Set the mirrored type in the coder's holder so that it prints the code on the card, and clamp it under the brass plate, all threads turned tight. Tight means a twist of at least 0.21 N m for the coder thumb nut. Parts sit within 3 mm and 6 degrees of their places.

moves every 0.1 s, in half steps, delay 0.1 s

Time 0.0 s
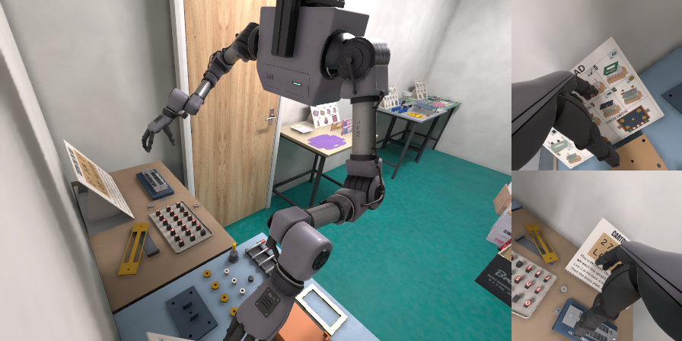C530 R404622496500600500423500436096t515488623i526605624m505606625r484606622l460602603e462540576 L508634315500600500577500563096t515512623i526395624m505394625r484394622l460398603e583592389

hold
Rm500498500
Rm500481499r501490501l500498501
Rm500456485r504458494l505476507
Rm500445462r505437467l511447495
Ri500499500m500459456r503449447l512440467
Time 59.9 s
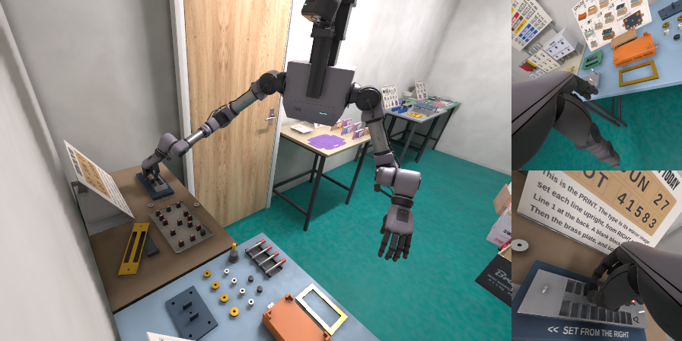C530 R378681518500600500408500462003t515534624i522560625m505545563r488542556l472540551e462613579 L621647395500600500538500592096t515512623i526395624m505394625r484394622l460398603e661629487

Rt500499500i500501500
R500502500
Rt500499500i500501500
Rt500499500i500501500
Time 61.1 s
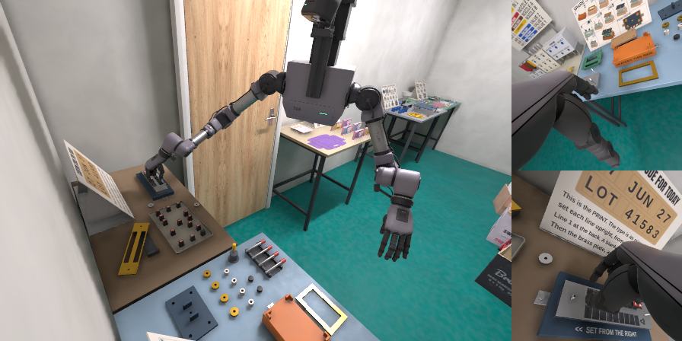C530 R387676509500600500408500461010t515529624i522563625m505544570r489540562l473537556e464614579 L621648396500600500538500592096t515512623i526395624m505394625r484394622l460398603e661629487

R573500421m500499503r500500502
R575502422l500500501
R576500420501498498500l500500501
R575500422
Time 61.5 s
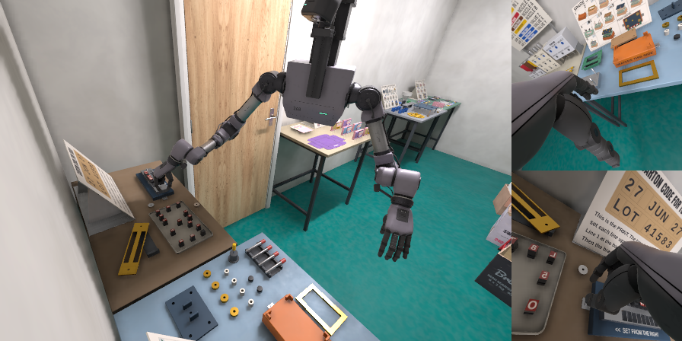C530 R405676490500600500408500460009t515529624i522563625m505543574r489540566l473537559e474626569 L621647395500600500538500592096t515512623i526395624m505394625r484394622l460398603e661629487

R572500423500498500500
R575502422
R575502422500498500500
R575500422
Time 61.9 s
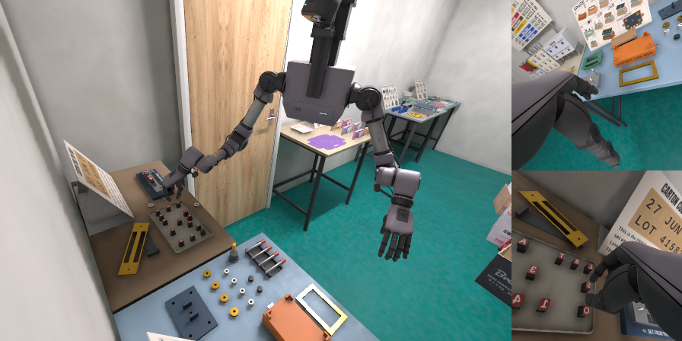C530 R418676475500600500409500459009t515529624i522563625m505543574r489540566l473537560e487634553 L621647396500600500538500592096t515512623i526395624m505394625r484394622l460398603e661629487

R575500422
R574504423500498500500
R566518430
R551532445
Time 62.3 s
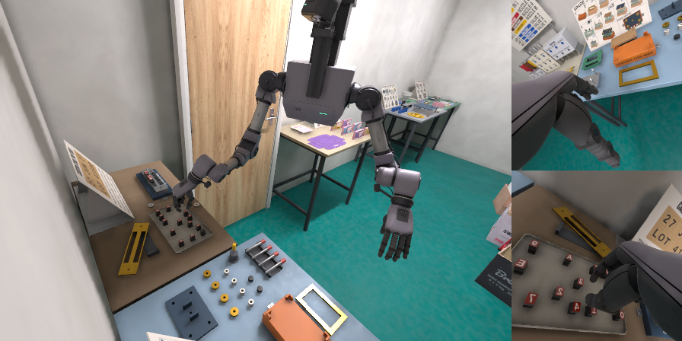C530 R436677457500600500409500458009t515529624i522563625m505543574r489540566l473537560e501637537 L621647395500600500538500592096t515512623i526395624m505394625r484394622l460398603e661629487

R531538467
R513538489
R500522500
R499508502
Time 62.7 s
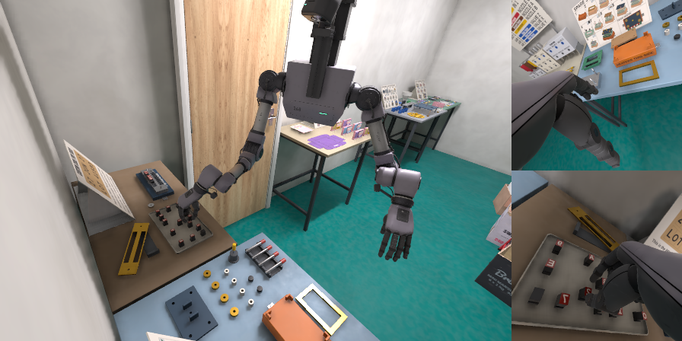C530 R442684451500600500409500458009t515529624i522563625m505543574r489540566l473537560e507636530 L621647395500600500538500592096t515512623i526395624m505394625r484394622l460398603e661629487

hold
hold
R502512501500498500500t500502500i500499500
R504522502t500505500i500495500
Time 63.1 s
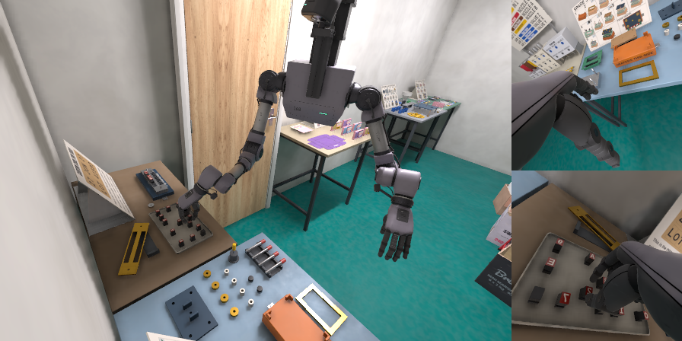C530 R442685451500600500409500458009t515529624i522563625m505543574r489540566l473537560e508636530 L621647395500600500538500592096t515512623i526395624m505394625r484394622l460398603e661629487

R504518502500498500500t500505500
R502508501t500505500i500495500
Rt500502499i500498499
R499498502t501506498i500494498m500500498r500500499l500500499
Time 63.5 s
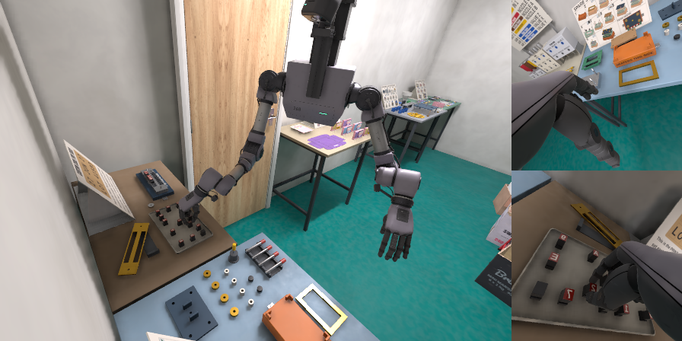C530 R442688451500600500410500457004t515533625i522560626m505543574r489540566l473537560e508636531 L621647395500600500538500592096t515512623i526395624m505394625r484394622l460398603e661629487

R499474502t501510496i499490496m500500497r500500497l500500497
R496446503t501510497m500500497
R483432516m500500497r500500497l500500497
R465434536t502509498m500500497r500500497l500500498
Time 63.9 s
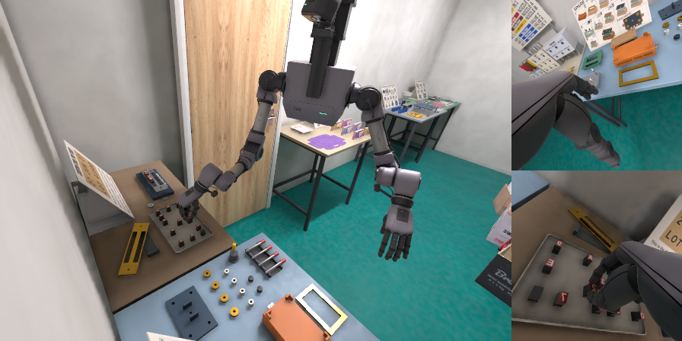C530 R442683451500600500410500457002t514534624i522559625m505543571r489540563l473537557e508636531 L621647396500600500538500592096t515512623i526395624m505394625r484394622l460398603e661629487

R444456559500502500500m500500497l500500498
R431484572m500500497r500500497l500500498
R425496578
R425498578500502500500m500500497r500501497l500501498
